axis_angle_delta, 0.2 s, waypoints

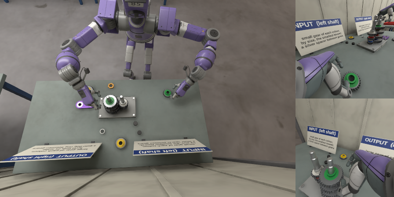R 642 -151 162, -12 47 -87, 97 26 0, 28, tips 16 17 107, 16 77 108, 6 44 74, -10 40 66. L 487 285 51, -12 -47 -88, -97 25 0, 28, tips 16 -17 107, 16 -77 107, 7 -43 74, -10 -40 66. Base. Camera 892 99 944, -35 2 -93, -9 99 6

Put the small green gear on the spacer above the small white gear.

right position: 0.0 0.0 0.0; rotation: -0.80 -0.23 0.55 0.5; gripper: 2.8; thumb: 0.0 0.0 0.0; index: 0.0 0.0 0.0; middle: 0.0 0.0 0.0; ring: 0.0 0.0 0.0
left position: -0.8 -2.5 -3.9; rotation: 0.17 -0.73 0.66 0.1; gripper: 2.7; thumb: 0.0 0.0 0.0; index: 0.0 0.1 0.0; middle: 0.0 0.0 0.0; ring: 0.0 0.0 -0.1
base: 0.0 0.0 0.0
